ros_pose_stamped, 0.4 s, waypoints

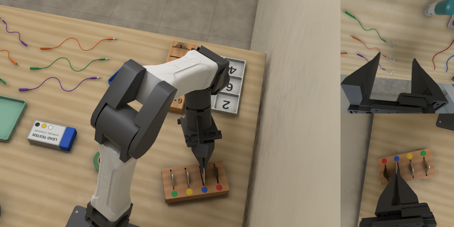R 249 -461 71, -44 -22 -87, -45 89 0, 1. L 397 296 113, -1 -2 -100, 0 100 -2, 75. Camera -87 -493 890, 47 16 -87, 32 -95 0
right_pose: {position: {x: 0.2491, y: -0.4612, z: 0.0714}, orientation: {x: 0.224, y: -0.941, z: 0.058, w: 0.247}}
right_gripper: {position: 0.0010}
left_pose: {position: {x: 0.3968, y: 0.2960, z: 0.1130}, orientation: {x: -0.002, y: -1.000, z: 0.012, w: 0.004}}
left_gripper: {position: 0.0750}

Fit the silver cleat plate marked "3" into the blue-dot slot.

right_pose: {position: {x: 0.2479, y: -0.4606, z: 0.0658}, orientation: {x: 0.224, y: -0.940, z: 0.057, w: 0.251}}
right_gripper: {position: 0.0000}
left_pose: {position: {x: 0.3967, y: 0.2959, z: 0.1129}, orientation: {x: -0.002, y: -1.000, z: 0.012, w: 0.004}}
